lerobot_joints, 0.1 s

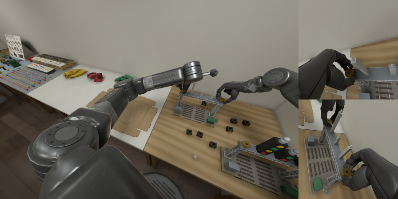R joints 91 13 -86 53 104 -57 -26, 628 8 167, -5 5 -100, 47 88 2, 21, tips 14 28 124, 24 64 125, 6 64 125, -10 40 66, -22 39 60. L joints 69 33 -58 99 30 -107 86, 571 211 168, 7 -3 -100, -75 -66 -3, 21, tips 16 -29 125, 24 -65 125, 6 -65 125, -10 -40 66, -21 -39 60. Torso joints 258. Base. Head 40 43. Camera 92 53 588, 50 47 -73, 64 -77 -5
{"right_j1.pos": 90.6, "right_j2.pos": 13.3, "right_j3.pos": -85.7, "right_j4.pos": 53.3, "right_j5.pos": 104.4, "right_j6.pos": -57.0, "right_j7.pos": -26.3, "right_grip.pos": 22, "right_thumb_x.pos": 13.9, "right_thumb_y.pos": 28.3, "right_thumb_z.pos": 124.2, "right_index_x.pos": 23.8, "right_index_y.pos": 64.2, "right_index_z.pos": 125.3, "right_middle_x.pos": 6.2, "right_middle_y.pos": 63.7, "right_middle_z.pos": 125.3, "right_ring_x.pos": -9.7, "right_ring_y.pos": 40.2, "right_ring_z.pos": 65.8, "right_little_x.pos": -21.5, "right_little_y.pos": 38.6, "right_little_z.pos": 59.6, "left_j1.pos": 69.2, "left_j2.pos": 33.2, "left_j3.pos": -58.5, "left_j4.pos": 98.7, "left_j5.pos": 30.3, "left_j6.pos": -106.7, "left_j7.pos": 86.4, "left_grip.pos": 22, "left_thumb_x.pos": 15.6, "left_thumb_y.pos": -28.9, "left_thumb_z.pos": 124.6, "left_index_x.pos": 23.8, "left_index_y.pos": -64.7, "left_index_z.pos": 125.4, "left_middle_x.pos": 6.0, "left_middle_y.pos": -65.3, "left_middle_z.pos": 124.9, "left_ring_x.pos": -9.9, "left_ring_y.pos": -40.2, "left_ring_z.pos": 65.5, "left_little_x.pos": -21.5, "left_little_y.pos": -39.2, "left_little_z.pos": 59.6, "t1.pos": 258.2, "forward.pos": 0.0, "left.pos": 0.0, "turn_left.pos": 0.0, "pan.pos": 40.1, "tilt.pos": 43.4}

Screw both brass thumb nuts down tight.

{"right_j1.pos": 95.1, "right_j2.pos": 16.6, "right_j3.pos": -95.0, "right_j4.pos": 65.2, "right_j5.pos": 91.9, "right_j6.pos": -47.9, "right_j7.pos": 7.3, "right_grip.pos": 3, "right_thumb_x.pos": 16.9, "right_thumb_y.pos": 51.3, "right_thumb_z.pos": 116.2, "right_index_x.pos": 21.8, "right_index_y.pos": 53.2, "right_index_z.pos": 121.3, "right_middle_x.pos": 5.2, "right_middle_y.pos": 53.7, "right_middle_z.pos": 120.3, "right_ring_x.pos": -9.7, "right_ring_y.pos": 40.2, "right_ring_z.pos": 62.8, "right_little_x.pos": -20.5, "right_little_y.pos": 39.6, "right_little_z.pos": 57.6, "left_j1.pos": 67.9, "left_j2.pos": 39.5, "left_j3.pos": -57.1, "left_j4.pos": 102.3, "left_j5.pos": 36.3, "left_j6.pos": -93.6, "left_j7.pos": 70.8, "left_grip.pos": 2, "left_thumb_x.pos": 17.6, "left_thumb_y.pos": -51.9, "left_thumb_z.pos": 116.6, "left_index_x.pos": 21.8, "left_index_y.pos": -54.7, "left_index_z.pos": 122.4, "left_middle_x.pos": 6.0, "left_middle_y.pos": -56.3, "left_middle_z.pos": 120.9, "left_ring_x.pos": -9.9, "left_ring_y.pos": -40.2, "left_ring_z.pos": 62.7, "left_little_x.pos": -20.6, "left_little_y.pos": -39.1, "left_little_z.pos": 56.8, "t1.pos": 258.2, "forward.pos": 0.0, "left.pos": 0.0, "turn_left.pos": 0.0, "pan.pos": 39.9, "tilt.pos": 43.4}
